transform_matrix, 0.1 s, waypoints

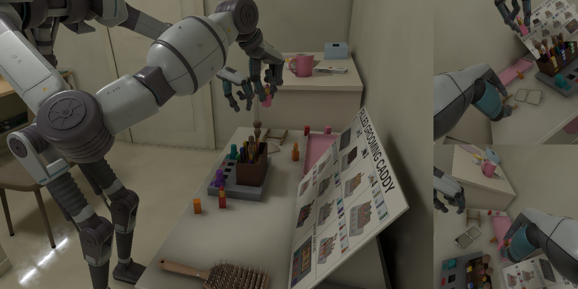R 720 64 268, 1 -1 -100, 62 78 0, 4, tips 21 41 153, 24 76 155, 9 55 79. L 592 266 153, 22 -4 -97, -96 17 -22, 14, tips 21 -34 153, 23 -82 154, 9 -54 92. Base. Camera 864 -794 528, -31 84 -44, 95 31 -7
right matrix: -0.782 0.623 0.008 0.720 0.623 0.782 -0.006 0.064 -0.010 0.000 -1.000 0.268; gripper: 0.004; thumb: 0.021 0.041 0.153; index: 0.024 0.076 0.155; middle: 0.009 0.055 0.079
left matrix: -0.178 -0.959 0.219 0.592 -0.984 0.174 -0.038 0.266 -0.001 -0.223 -0.975 0.153; gripper: 0.014; thumb: 0.021 -0.034 0.153; index: 0.023 -0.082 0.154; middle: 0.009 -0.054 0.092
base: 0.000 0.000 0.000

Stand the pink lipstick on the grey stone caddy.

right matrix: -0.878 0.478 0.001 0.690 0.478 0.878 -0.002 0.045 -0.002 -0.001 -1.000 0.261; gripper: 0.000; thumb: 0.023 0.053 0.149; index: 0.025 0.064 0.152
left matrix: -0.189 -0.957 0.221 0.592 -0.982 0.184 -0.046 0.267 0.004 -0.226 -0.974 0.153; thumb: 0.021 -0.034 0.152; middle: 0.009 -0.054 0.093
base: 0.000 -0.001 -0.001
